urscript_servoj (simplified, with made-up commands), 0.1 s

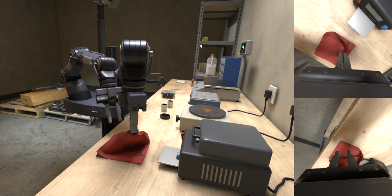R joints -56 82 -4 28 -12 57 17, 502 381 67, 33 35 -87, -65 75 6, 25. L joints 24 54 7 25 -25 94 -80, 597 498 93, 0 0 -100, 84 55 0, 2. Torso joints 496. Camera 1036 672 321, -92 -28 -27, -30 95 3
right: servoj([-0.9691, 1.4361, -0.0784, 0.4898, -0.2170, 0.9989, 0.3039])
right: rq_move(196)
left: servoj([0.4146, 0.9338, 0.1225, 0.4445, -0.4285, 1.6345, -1.3931])
left: rq_move(251)
set_torso([0.496])

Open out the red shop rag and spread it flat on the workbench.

right: servoj([-0.9819, 1.5357, -0.1253, 0.4131, -0.2546, 0.9173, 0.3488])
left: servoj([0.4142, 0.9332, 0.1226, 0.4459, -0.4285, 1.6343, -1.3937])
left: rq_move(255)
